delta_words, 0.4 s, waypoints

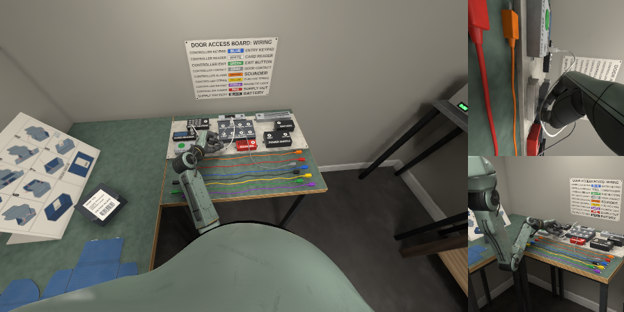R -70 664 572, 74 55 40, -40 -12 91, 0, tips 17 45 148, 21 71 151, 8 54 76, -14 52 67. Base. Head 14 53. Camera 1568, 0 80 60, 100 0 0

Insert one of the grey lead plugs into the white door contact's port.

R right 1 down 3 near 1 tipnear 1 open 13t502487501i499508499m500498513r500497513 B500500500 E499500
